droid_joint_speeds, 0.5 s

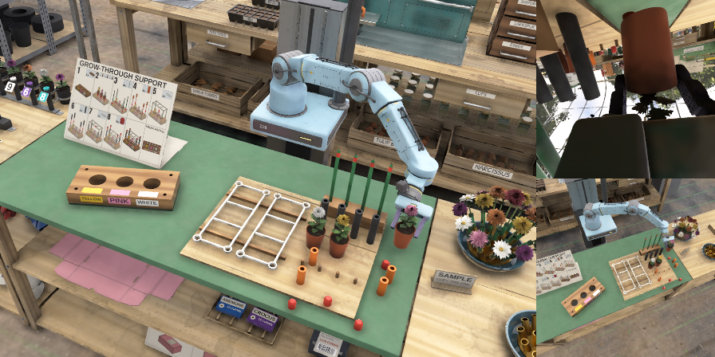R joints -59 69 -6 54 -85 60 -86, 601 552 98, 86 -11 -50, 13 99 0, 57. Torso joints 518. Base. Camera 1698 563 1064, -73 -28 -63, -40 92 5

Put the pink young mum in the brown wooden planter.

[0.03, -0.26, 0.02, -0.12, 0.17, 0.22, -0.48, 0.25, 0.000, 0.000, 0.000, 0.000]
